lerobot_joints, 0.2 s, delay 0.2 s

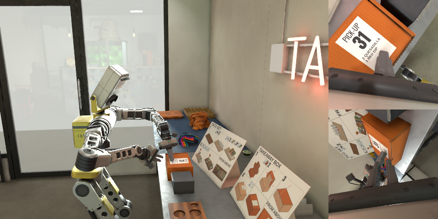R joints 9 88 -27 140 -126 20 132, 391 -180 150, 63 61 -47, -55 -8 -83, 14. L joints 85 18 -92 95 -104 58 17, 467 -76 98, 23 -45 -86, -89 -45 0, 0. Torso joints 388. Base. Camera 366 -1575 757, 4 97 -22, 100 -4 -2
{"right_j1.pos": 8.7, "right_j2.pos": 87.6, "right_j3.pos": -26.8, "right_j4.pos": 140.0, "right_j5.pos": -125.8, "right_j6.pos": 20.0, "right_j7.pos": 132.0, "right_grip.pos": 13, "left_j1.pos": 84.9, "left_j2.pos": 17.8, "left_j3.pos": -91.9, "left_j4.pos": 95.0, "left_j5.pos": -103.5, "left_j6.pos": 57.7, "left_j7.pos": 16.6, "left_grip.pos": 0, "t1.pos": 387.7, "forward.pos": 0.0, "left.pos": 0.0, "turn_left.pos": 0.0}

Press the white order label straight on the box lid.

{"right_j1.pos": 8.9, "right_j2.pos": 87.5, "right_j3.pos": -26.6, "right_j4.pos": 140.1, "right_j5.pos": -125.6, "right_j6.pos": 20.3, "right_j7.pos": 132.0, "right_grip.pos": 57, "left_j1.pos": 89.8, "left_j2.pos": 22.3, "left_j3.pos": -90.2, "left_j4.pos": 101.4, "left_j5.pos": -99.0, "left_j6.pos": 61.1, "left_j7.pos": 17.7, "left_grip.pos": 36, "t1.pos": 386.6, "forward.pos": -0.2, "left.pos": -0.1, "turn_left.pos": 0.0}
